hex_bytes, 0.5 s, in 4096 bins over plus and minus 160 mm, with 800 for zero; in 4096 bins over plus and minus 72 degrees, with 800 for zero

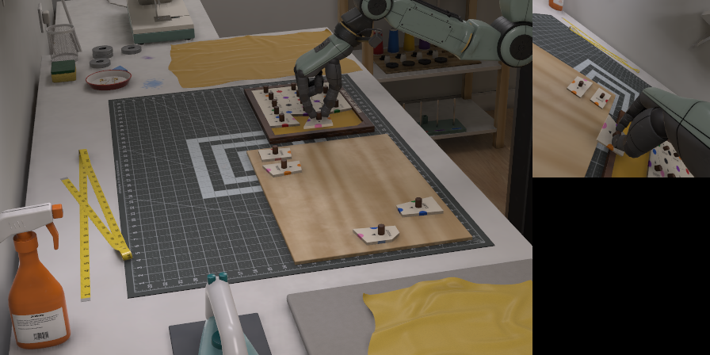R 82 719 1815, 0 100 -1, -100 0 -8, 0, tips 19 42 148, 22 68 150, 8 54 76, -13 51 68. Base. Camera 795, -2 44 90, 100 5 0

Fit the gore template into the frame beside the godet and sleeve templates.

52782A80380B7F8C9DFFF800800800800800800800800800800800800800800800
